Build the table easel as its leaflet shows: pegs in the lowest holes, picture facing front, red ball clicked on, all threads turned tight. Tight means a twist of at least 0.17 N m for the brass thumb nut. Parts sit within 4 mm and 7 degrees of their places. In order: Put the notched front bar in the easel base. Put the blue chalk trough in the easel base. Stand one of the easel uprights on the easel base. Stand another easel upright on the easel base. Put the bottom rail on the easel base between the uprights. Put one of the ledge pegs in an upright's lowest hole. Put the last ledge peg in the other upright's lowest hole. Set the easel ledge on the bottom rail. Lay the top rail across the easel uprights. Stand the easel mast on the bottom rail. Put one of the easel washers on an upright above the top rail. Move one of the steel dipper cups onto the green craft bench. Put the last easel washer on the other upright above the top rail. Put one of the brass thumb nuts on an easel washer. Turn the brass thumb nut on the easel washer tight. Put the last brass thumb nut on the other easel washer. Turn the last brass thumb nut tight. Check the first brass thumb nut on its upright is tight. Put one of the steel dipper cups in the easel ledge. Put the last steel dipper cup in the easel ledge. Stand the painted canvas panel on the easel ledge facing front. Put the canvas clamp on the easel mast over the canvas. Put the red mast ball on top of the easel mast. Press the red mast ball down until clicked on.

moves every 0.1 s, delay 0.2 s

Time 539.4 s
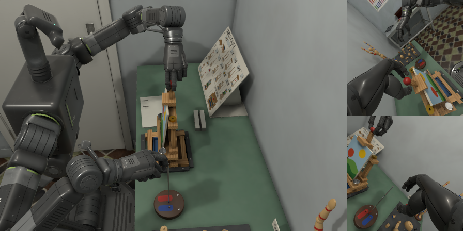C545 R485677373538591520580458542046t515516624i524577625m506577625r490540566l479539559e394680310 L498659453501600500494500600031t515477624i524430626m506431625r490459563l479461559e462642537

L499486505r500500502
L498491504
L499496503
hold
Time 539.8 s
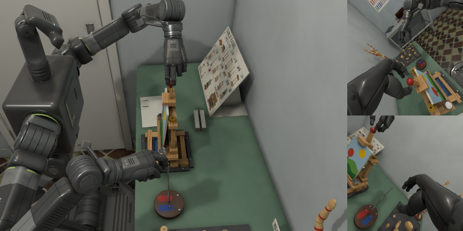C545 R485677373538591520580458542046t515516624i524577625m506577625r490540566l479539559e394680310 L498654453501600499494501600031t515477624i524430626m506431625r490459565l478461559e462640536

Lt500497500i500504500m500503500
Lt500495500i500507500m500505500
Lt500495500m500505500
Lt500495500i500507500m500505500
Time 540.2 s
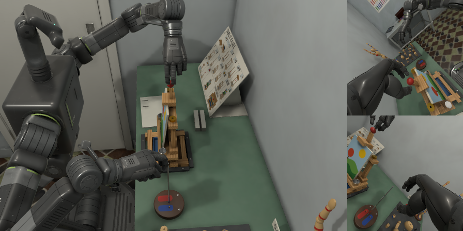C545 R485677373538591520580458542046t515516624i524577625m506577625r490540566l479539559e394680310 L498653454501600500494501600028t515475624i524432626m506432625r490459565l478461559e461639536

Lt500496500i500507500m500505500
Lt500496500i500507500m500505500
Lt500496500i500507499m500505500
Lt500496500i500507499m500505500
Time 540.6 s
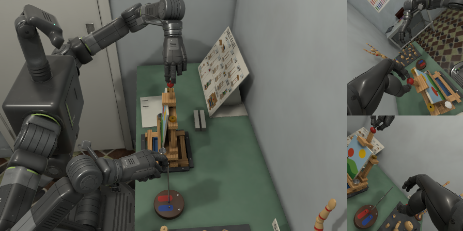C545 R485677373538591520580458542046t515516624i524577625m506577625r490540566l479539559e394680310 L498653454501600500494501600014t515469624i524441626m506439626r490459565l478461559e461639536

Lt500495500m500505500
Lt500495500m500505500
Lt499495500m500505500
Lt499495500
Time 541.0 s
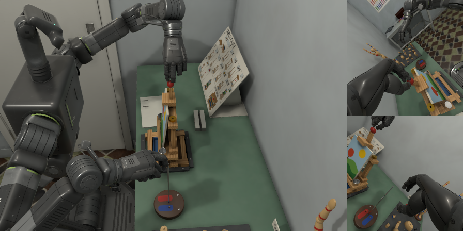C545 R485677373538591520580458542046t515516624i524577625m506577625r490540566l479539559e394680310 L498653454501600500494501600002t516464624i524449625m506445626r490459565l478461559e461639536

Lt500498499i499500500m500501499
L499501501t501490496i498505498m500505497l501500499
L499504501t503479491i497511496m499511494r500500497l501500497
L500505501t503476489i497512495m499512494
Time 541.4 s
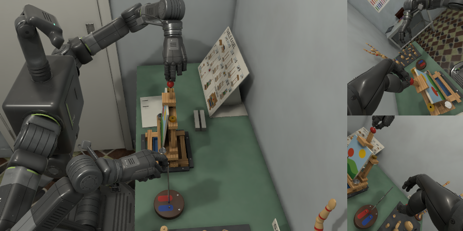C545 R485677373538591520580458542046t515516624i524577625m506577625r490540566l479539559e394680310 L498653454501600500494501600000t515459624i524449625m506449625r490459565l478461559e461639536

L500505501t502486495i498507497m500507497r500500497l501500497
L500505501r500500497l501500498
L500507501t503482492i496510496m500507496l500500498
L501509501t502482492i497509496r500500497l500500498e499502503
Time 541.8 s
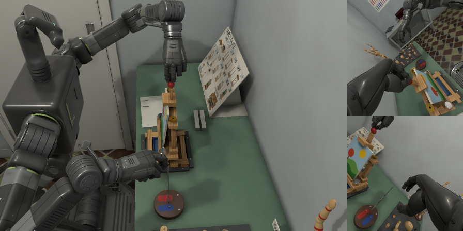C545 R485677373538591520580458542046t515516624i524577625m506577625r490540566l479539559e394680310 L497655453502600499494501600000t515456623i524451625m505453624r490459562l479461556e462640537

L501510501t502481492i497510496m500506497l500499498
L501511502t502486494i498508497m501502499r500499498
L501512502501500501500t501491497i498505498m501499501r500499500l500499500
Lt500497499i498504499m501496503r500499501l500500501
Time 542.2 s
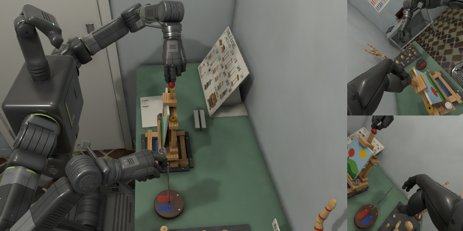C545 R485677373538591520580458542046t515516624i524577625m506577625r490540566l479539559e393680310 L497656454502600499494501600000t516455623i524450625m505456622r490460559l479460553e461640537

Lr500500503l500500502
L501503499l500501502
L501498499m500497502l500501502
L501493500r500500501
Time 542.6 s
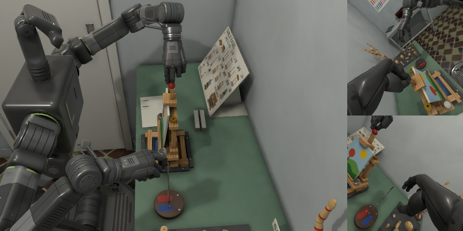C545 R485677373538591519580458542046t515516624i524577625m506577625r490540566l479539559e393680310 L497657454502600499494501600000t516457624i524450626m506457622r490459561l478460555e461641538

L499490500i498503498
L494490501t500494498i498504498
L488492502t500492497i498505498m500499500
L483495503t500491497i498506498m500500499
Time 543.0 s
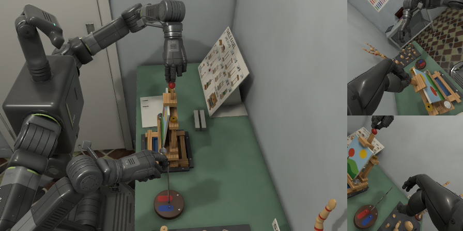C545 R485677372538591520580458542046t515516624i524577625m506577625r490540566l479539559e393680310 L497655453501600500494500600000t516457624i524449626m505455623r490459562l478461556e461640537

L481498503t500490496i498507497m500501499r500500499
L484504503t500490496i498508497l501499499
L488510502t501489495i498509496m500502499
L494514502t500497499i499505498m500499501r499500497l501499498e497504508
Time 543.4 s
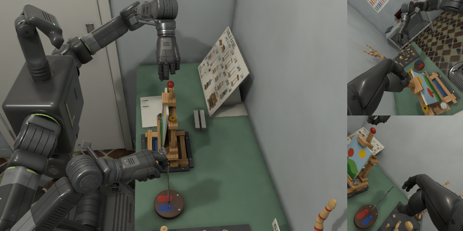C545 R485677373538591520580458542046t515516624i524577625m506577625r490540566l479539559e394680310 L491653454501600500494500600000t516455623i524448626m505454622r490459562l478461556e460639539

L499515501t499501500i499503499m500497502l500500498
L504510501i499502499r500499498l500500499
L507505501m500497502r500499500
L508500502r500500501
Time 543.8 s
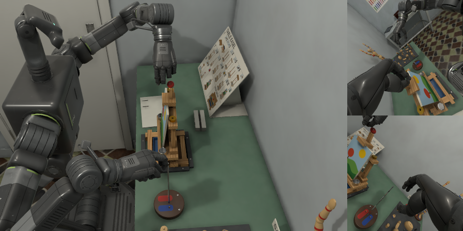C545 R485677373538591520580458542046t515516624i524577625m506577625r490540566l479539559e393680310 L489658454501600500494500600000t516456623i524448626m505454623r490459559l479460554e459640542

L508499502l500500501
L508499502t499500499r500500501
L507499502
Lm500497501
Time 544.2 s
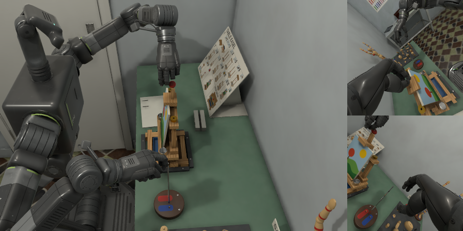C545 R485677373538591520580458542046t515516624i524577625m506577625r490540566l479539559e393680310 L492659454501600500494500600000t516456623i524448626m505453623r490459560l478460554e460642541

L502500501i500502500
hold
hold
L499499501m499496502
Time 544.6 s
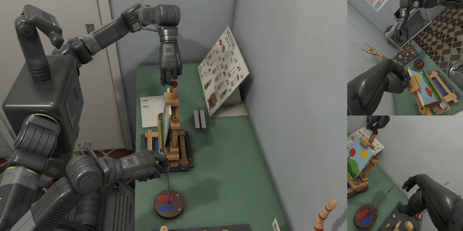C545 R485677373538591520580458542046t515516624i524577625m506577625r490540566l479539559e393680310 L494659454501600500494500600000t516457623i524448626m505453623r490459560l478460555e460642540

L497499501i499502499
L496499501t499500500
L495499501
L495499501
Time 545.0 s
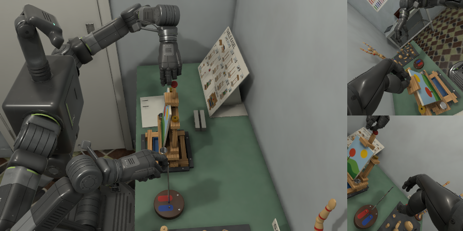C545 R485677373538591520580458542046t515516624i524577625m506577625r490540566l479539559e393680310 L493659454501600500494500600000t516457623i524449626m504453623r490459560l478460555e460642540

L495499501
L493498501
L490496500
L487493500t501499499m501500500
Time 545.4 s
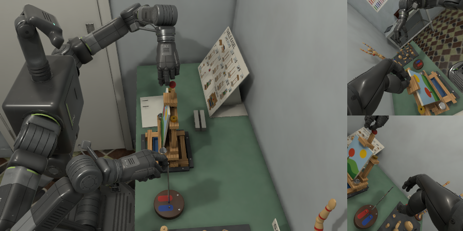C545 R485677373538591520580458542046t515516624i524577625m506577625r490540566l479539559e393680310 L492659454501600500494500600000t515457623i524449626m504451624r490459560l478460555e460642541

L486492500
L490495501i499502499
Lt500499500
hold
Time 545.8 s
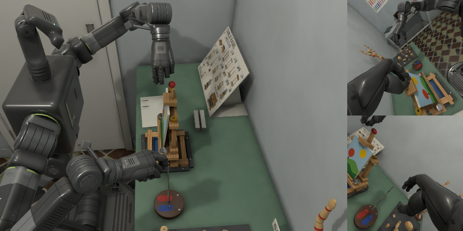C545 R485677373538591520580458542046t515516624i524577625m506577625r490540566l479539559e393680310 L487657454501600500494500600000t516457622i524449626m505450624r490459560l478460555e459641542

Lm500501500
L500499501t501499500
hold
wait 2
L500498501
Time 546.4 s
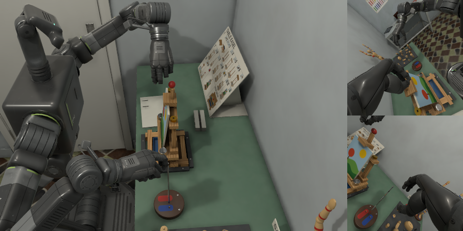C545 R485677373538591520580458542046t515516624i524577625m506577625r490540566l479539559e393680310 L486657454501600500494500600000t516458623i524449625m505451624r490459560l478460555e458640542

hold
hold
Lm501501500
hold
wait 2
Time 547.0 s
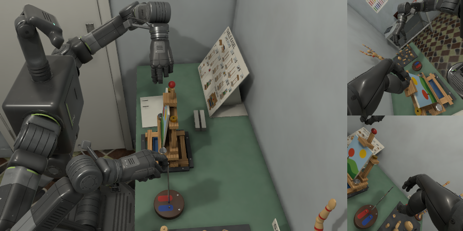C545 R485677373538591520580458542046t515516624i524577625m506577625r490540566l479539559e393680310 L486656454501600500494500600000t516458623i524449625m506451625r490459560l478460555e459640542

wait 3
L484500501m500500499r500500501e494496507
L469500500t500501500i500499500m500498500r500500502l501500502
L453499499t500509501i502489502m500490501l501502503
L446498498t500506501i500495500m500493501r500500502l501501503
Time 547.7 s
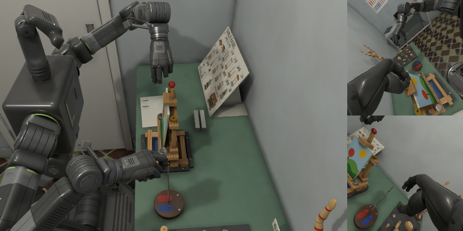C545 R485677373538591520580458542046t515516624i524577625m506577625r490540566l479539559e393680310 L485656454501600500494500600000t516458623i524449625m506451625r490459560l478460555e458640543

L443498497t500509501i500492500m500490501r500500502l500501503e487489511
L443499497t500503500i499498499m500497500r500500502e486487511
L450499498t499507500i500493500m500493500r500500502
L459500499t499510501i500490500m500490500
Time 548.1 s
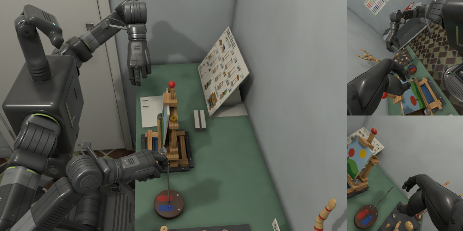C545 R485677373538591520580458542046t515516624i524577625m506577625r490540566l479539559e394680310 L465656453502600500494500600008t516465624i524442626m506442626r490459563l479461558e453637548

L476500500t499515501i500485500m500485500r500501501
L490500501t500517500i500483500m500483500r500501501
Lt500514500i500486500m500486500
hold
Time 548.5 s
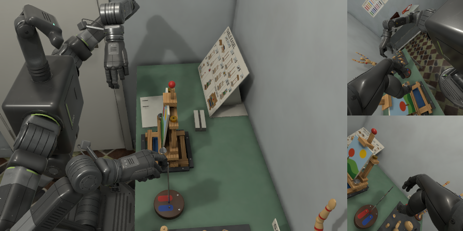C545 R485677373538591520580458542046t515516624i524577625m506577625r490540566l479539559e393680310 L449656452502600500494500600032t515477625i524430626m506430626r490459565l479461559e450633550

Lt500504500
hold
hold
L501499501
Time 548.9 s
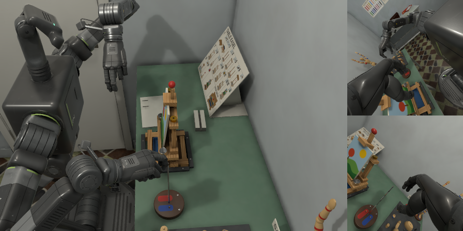C545 R485677373538591520580458542046t515516624i524577625m506577625r490540566l479539559e394680310 L449656452501600500494500600059t515490625i524416626m506416626r490460566l479461559e450633550

hold
L501500501
hold
hold
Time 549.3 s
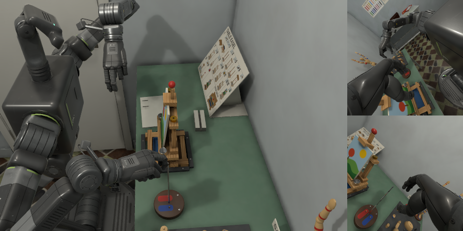C545 R485677373538591520580458542046t515516624i524577625m506577625r490540566l479539559e394680310 L449656452501600500494500600059t515491625i524416626m506416626r490460566l479461559e450633550

hold
hold
